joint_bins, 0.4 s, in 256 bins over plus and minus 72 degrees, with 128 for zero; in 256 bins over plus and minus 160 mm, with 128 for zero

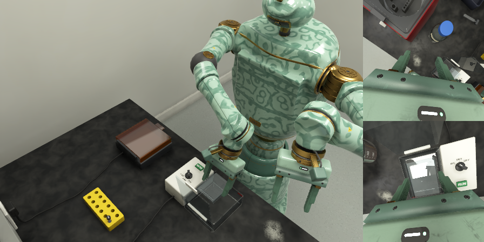R joints 108 -17 -104 53 -119 90 -134, 571 134 114, 33 0 -94, 0 -100 0, 72. L joints 104 51 -64 90 127 -141 112, 573 360 278, 31 15 -94, 44 -90 0, 65. Torso joints 279. Camera 1048 471 922, -51 -52 -68, -72 69 0

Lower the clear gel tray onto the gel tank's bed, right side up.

127 127 128 127 128 127 128 160 128 128 128 128 128 128 128 151 128
